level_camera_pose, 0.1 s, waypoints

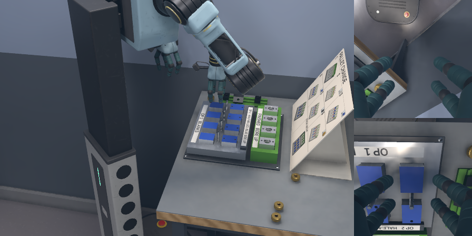R 126 861 1467, 1 100 0, 21 -1 98, 49, tips 18 -33 131, 19 33 131, -19 33 131, -19 -33 131. L -59 818 1608, 0 100 0, -59 0 81, 52, tips 19 34 131, 19 -34 131, -19 -34 131, -19 34 131. Base. Camera 922, -2 55 84, 100 3 0
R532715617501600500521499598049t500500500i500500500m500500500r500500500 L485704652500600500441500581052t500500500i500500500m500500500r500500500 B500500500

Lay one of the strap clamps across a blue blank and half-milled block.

R535714627502600504498496600022t500514497i500478495m500478495r500522495 L485704652500600500442500582052
